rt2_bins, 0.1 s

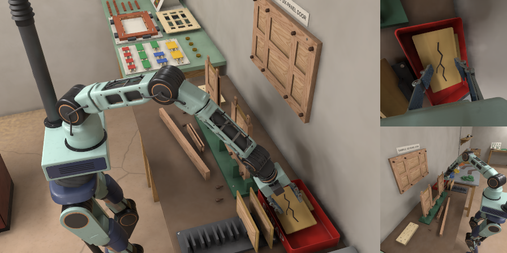R 687 -310 850, 48 1 -88, 88 5 48, 65. Base. Camera 199 -1180 1953, 14 77 -62, 98 -21 -5

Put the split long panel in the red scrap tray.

0 128 128 135 128 128 128 134 128 128 128
